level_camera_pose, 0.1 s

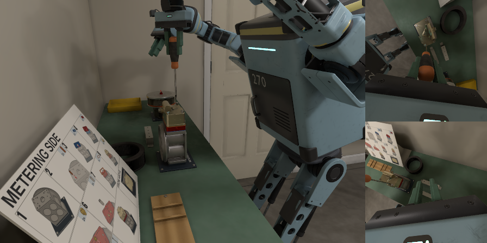R -123 63 1013, -46 76 -45, -70 0 71, 20. L -29 47 815, 0 100 1, -90 -1 43, 29. Base. Camera 1276, -1 35 94, 100 3 0
R469516503454576455430500571020 L493512454500600501410499543029 B500500500

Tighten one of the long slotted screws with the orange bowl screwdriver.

L493513454500600501409499542011
